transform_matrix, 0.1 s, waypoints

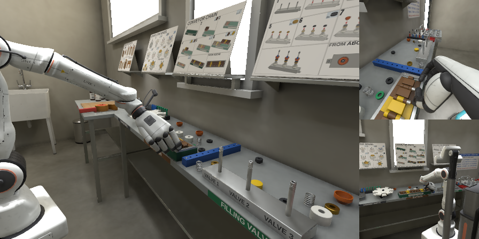R 576 -245 44, 52 -15 -84, -29 -96 0, 9, tips 22 45 154, 25 88 156, 9 61 105, -14 57 94, -30 56 85. Base. Camera 22 -755 364, 73 64 -25, 66 -75 1
matrix: 0.807 -0.288 0.515 0.576 -0.243 -0.958 -0.154 -0.245 0.538 -0.001 -0.843 0.044; gripper: 0.009; thumb: 0.022 0.045 0.154; index: 0.025 0.088 0.156; middle: 0.009 0.061 0.105; ring: -0.014 0.057 0.094; little: -0.030 0.056 0.085
base: 0.000 0.000 0.000

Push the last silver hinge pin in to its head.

matrix: 0.798 -0.291 0.527 0.571 -0.244 -0.957 -0.159 -0.244 0.551 -0.002 -0.835 0.045; gripper: 0.008; thumb: 0.026 0.046 0.155; ring: -0.014 0.057 0.093; little: -0.030 0.056 0.084
